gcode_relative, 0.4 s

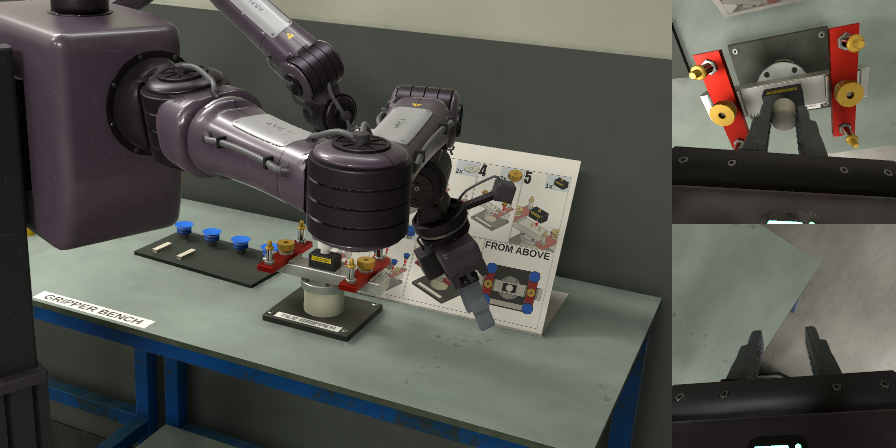R 393 -405 183, 37 -20 -91, -49 -87 0, 43. L 464 -7 148, 0 0 -100, 15 -99 0, 24. Base. Camera -486 -1145 714, 61 71 -35, 77 -64 3

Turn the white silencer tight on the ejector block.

T2 G91 G1 X0.0 Y0.0 Z0.0 A-0.1 B0.1 C-45.1 S22.4
